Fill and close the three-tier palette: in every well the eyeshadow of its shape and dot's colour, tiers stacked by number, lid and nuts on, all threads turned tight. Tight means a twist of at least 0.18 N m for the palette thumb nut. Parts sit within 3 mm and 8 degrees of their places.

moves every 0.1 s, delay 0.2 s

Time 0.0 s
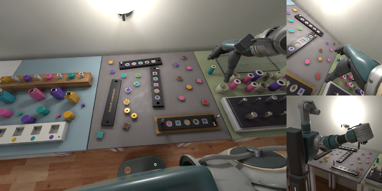C559 R570580327500600500482500598096t515488623i521606624m504606625r487607622l472604602e614512234

R499500499
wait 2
Re501497501
Re501494502
Re501492503
Re502491504
Re502490505
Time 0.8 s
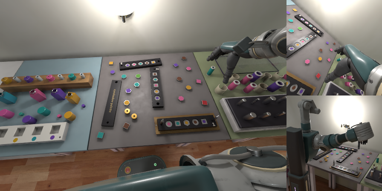C559 R570583327500600500482500598096t515488623i521606624m504606625r487607622l472604602e615513234

R499501499e502489505
Re502488506
Re503488507
Re504488508
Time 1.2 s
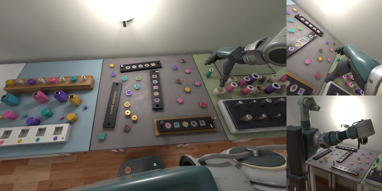C559 R570589327500600500482500598096t515488623i521606624m504606625r487607622l472604602e615514237

Re504488508
Re505489508
R498501498e505490508
Re505491508
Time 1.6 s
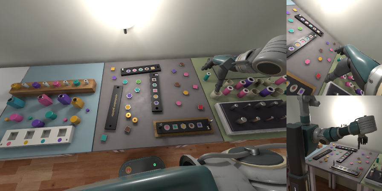C559 R570598327500600500482500598096t515488623i521606624m504606625r487607622l472604602e617518240

Re505491508
Re505491508
Re505492508
Re505492507
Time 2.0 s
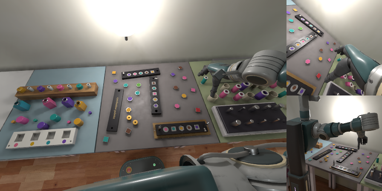C559 R570606327500600501482500598096t515488623i521606624m504606625r487607622l472604602e619523242

Re504492507
R499500498e503492507
Re503492507
Re503492507
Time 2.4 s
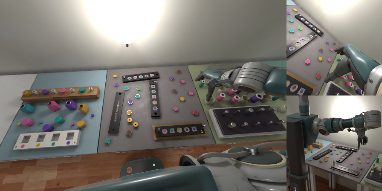C559 R570617327500600501482500598096t515488623i521606624m504606625r487607622l472604602e621530246

Re502493506
Re502494505
Re501494504
R499498499e501494504
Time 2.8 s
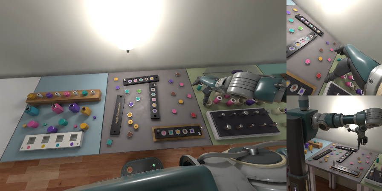C559 R570625327500600501482499598096t515488623i521606624m504606625r487607622l472604602e622536249

Re501495502
Re500496502
Re500497501
Re500496501
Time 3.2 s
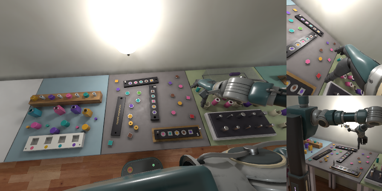C559 R570630327500600501482499598096t515488623i521606624m504606625r487607622l472604602e622539251

hold
hold
R499499498
hold
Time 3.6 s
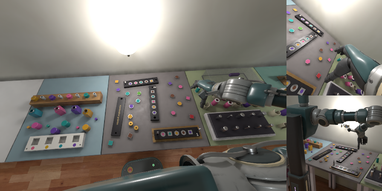C559 R570631327500600501482499598096t515488623i521606624m504606625r487607622l472604602e622540251

hold
hold
B505498506
B517492520
B531486536
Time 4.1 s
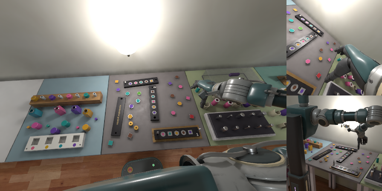C559 R570630327500600501482499598096t515488623i521606624m504606625r487607622l472604602e622540251

B540482547
B541482548
B533486539
B519492522
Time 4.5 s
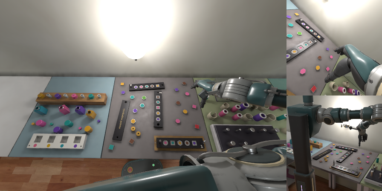C559 R570631328500600501482499598096t515488623i521606624m504606625r487607622l472604602e622540251

hold
hold
hold
hold
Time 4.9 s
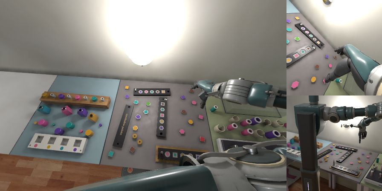C559 R570630326500600501482499598096t515488623i521606624m504606625r487607622l472604602e622539249

hold
hold
hold
hold
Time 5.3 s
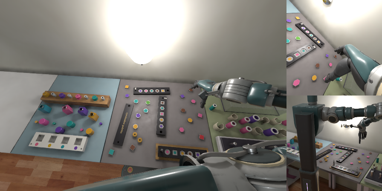C559 R570631327500600501482499598096t515488623i521606624m504606625r487607622l472604602e622540251

hold
hold
hold
Ri499500500m500491500r500498500
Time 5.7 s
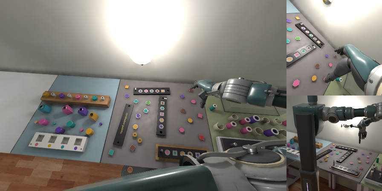C559 R570630327500600501482499598096t515488623i521606624m504606625r487607622l472604602e622540251

Ri497500500m500470494r500475500l501490505
Ri495500500m501447474r501445484l504460505
Ri495500500m502448453r502440459l507438484
Rm502469456r503460446l506447457
Rm501490474r502486464l503474455
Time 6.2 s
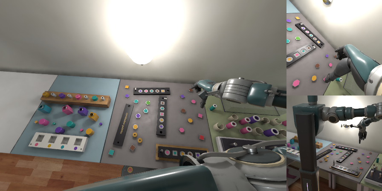C559 R570630327500600501482499598076t515488623i517605624m505554601r488554606l476564607e622540251

Rl500497472
Rr500500498l500500493
Rm500500499r500501496l500501496
hold
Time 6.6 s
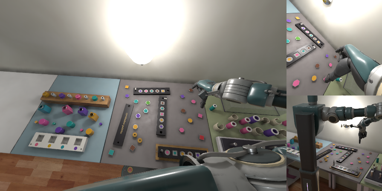C559 R570630327500600501482499598072t515488623i515605624m506544575r490540570l478539562e622540251

Rr500500498l501500498
Rr500500499l501500499
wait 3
R498507500t500505502i500490502
R498515500t500510501i500484500
